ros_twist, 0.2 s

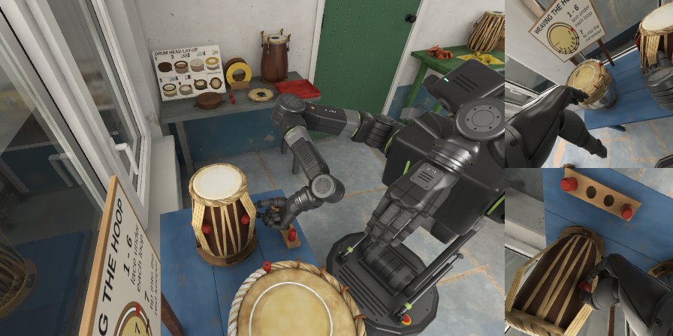R 582 -229 192, 82 -57 -3, -2 3 -100, 8, tips 15 30 124, 15 62 125, 6 44 65, -10 41 58, -21 41 52. L 439 58 369, 0 0 -100, -100 0 0, 96, tips 15 12 123, 21 -106 124, 4 -106 125, -13 -107 122, -28 -104 102. Base. Camera 842 185 802, -39 -63 -67, -84 54 -2

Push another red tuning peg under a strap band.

right_twist: {linear: {x: 0.004, y: 0.003, z: -0.009}, angular: {x: 0.00, y: 0.00, z: 0.00}}
right_gripper: {position: 0.000}
right_thumb: {thumb_x: 0.000, thumb_y: 0.000, thumb_z: 0.000}
right_index: {index_x: 0.000, index_y: 0.000, index_z: 0.000}
right_middle: {middle_x: 0.000, middle_y: 0.000, middle_z: 0.000}
right_ring: {ring_x: 0.000, ring_y: 0.000, ring_z: 0.000}
right_little: {little_x: 0.000, little_y: 0.000, little_z: 0.000}
left_twist: {linear: {x: 0.000, y: 0.000, z: 0.000}, angular: {x: 0.00, y: 0.00, z: 0.00}}
left_gripper: {position: 0.096}
left_thumb: {thumb_x: 0.000, thumb_y: 0.000, thumb_z: 0.000}
left_index: {index_x: 0.000, index_y: 0.000, index_z: 0.000}
left_middle: {middle_x: 0.000, middle_y: 0.000, middle_z: 0.000}
left_ring: {ring_x: 0.000, ring_y: 0.000, ring_z: 0.000}
left_little: {little_x: 0.000, little_y: 0.000, little_z: 0.000}
cmd_vel: {linear: {x: 0.000, y: 0.000}, angular: {z: 0.00}}
